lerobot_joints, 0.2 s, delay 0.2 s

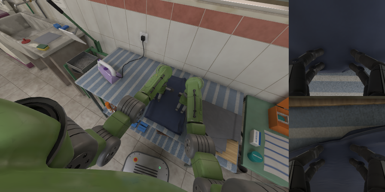R joints -8 0 52 53 49 -132 -109, 536 -136 843, 0 0 -100, -97 25 0, 59, tips 18 -38 147, 18 38 147, -18 37 147, -18 -38 146. L joints -18 16 60 16 36 -111 39, 582 37 845, 0 0 -100, -97 26 0, 58, tips 18 37 147, 18 -37 146, -18 -37 146, -18 38 146. Torso joints 710. Base. Camera 102 19 1544, 53 15 -83, 27 -96 0
{"right_j1.pos": -7.6, "right_j2.pos": -0.4, "right_j3.pos": 52.0, "right_j4.pos": 53.5, "right_j5.pos": 48.8, "right_j6.pos": -132.5, "right_j7.pos": -108.9, "right_grip.pos": 47, "right_thumb_x.pos": 18.2, "right_thumb_y.pos": -37.6, "right_thumb_z.pos": 147.0, "right_index_x.pos": 18.4, "right_index_y.pos": 37.7, "right_index_z.pos": 146.9, "right_middle_x.pos": -18.4, "right_middle_y.pos": 37.3, "right_middle_z.pos": 146.8, "right_ring_x.pos": -18.4, "right_ring_y.pos": -37.6, "right_ring_z.pos": 146.4, "left_j1.pos": -17.8, "left_j2.pos": 15.8, "left_j3.pos": 59.6, "left_j4.pos": 16.2, "left_j5.pos": 36.2, "left_j6.pos": -111.2, "left_j7.pos": 39.1, "left_grip.pos": 46, "left_thumb_x.pos": 18.2, "left_thumb_y.pos": 37.3, "left_thumb_z.pos": 146.6, "left_index_x.pos": 18.4, "left_index_y.pos": -37.1, "left_index_z.pos": 146.3, "left_middle_x.pos": -18.4, "left_middle_y.pos": -37.5, "left_middle_z.pos": 146.3, "left_ring_x.pos": -18.4, "left_ring_y.pos": 37.8, "left_ring_z.pos": 146.5, "t1.pos": 709.7, "forward.pos": 0.0, "left.pos": 0.0, "turn_left.pos": 0.0}

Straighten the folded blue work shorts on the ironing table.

{"right_j1.pos": -7.7, "right_j2.pos": -0.1, "right_j3.pos": 50.6, "right_j4.pos": 53.7, "right_j5.pos": 47.8, "right_j6.pos": -130.9, "right_j7.pos": -109.9, "right_grip.pos": 47, "right_thumb_x.pos": 18.2, "right_thumb_y.pos": -37.6, "right_thumb_z.pos": 146.0, "right_index_x.pos": 18.4, "right_index_y.pos": 37.4, "right_index_z.pos": 146.9, "right_middle_x.pos": -18.4, "right_middle_y.pos": 37.5, "right_middle_z.pos": 146.7, "right_ring_x.pos": -18.4, "right_ring_y.pos": -37.4, "right_ring_z.pos": 146.4, "left_j1.pos": -17.8, "left_j2.pos": 16.3, "left_j3.pos": 58.0, "left_j4.pos": 16.2, "left_j5.pos": 35.5, "left_j6.pos": -109.9, "left_j7.pos": 38.5, "left_grip.pos": 47, "left_thumb_x.pos": 18.2, "left_thumb_y.pos": 37.5, "left_thumb_z.pos": 146.6, "left_index_x.pos": 18.4, "left_index_y.pos": -37.4, "left_index_z.pos": 146.4, "left_middle_x.pos": -18.4, "left_middle_y.pos": -37.2, "left_middle_z.pos": 146.3, "left_ring_x.pos": -18.4, "left_ring_y.pos": 37.4, "left_ring_z.pos": 146.7, "t1.pos": 709.6, "forward.pos": 0.0, "left.pos": -0.2, "turn_left.pos": 0.0}
